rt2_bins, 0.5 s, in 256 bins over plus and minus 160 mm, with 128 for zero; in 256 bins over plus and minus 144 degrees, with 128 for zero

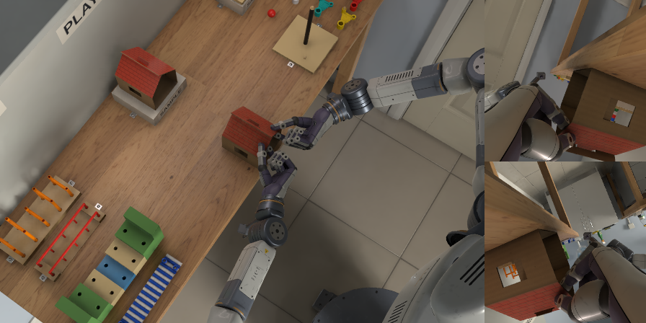R 572 -226 99, 80 56 23, -39 77 -51, 0, tips 15 41 124, 19 52 125, 6 45 63, -10 43 55, -22 42 51. L 571 -175 97, 81 -52 25, 35 79 51, 0, tips 15 -41 124, 17 -52 125, 6 -45 63, -10 -43 56, -22 -42 51. Base. Camera 306 327 1551, 19 -29 -94, -82 -57 1

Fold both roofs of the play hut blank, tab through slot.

0 127 128 127 127 128 128 255 129 128 128 128 128 128 128 128 128 128 128 128 128 128 128 128 129 129 127 128 128 255 128 128 128 128 128 128 128 128 128 128 128 128 128 128 128 128 128 128
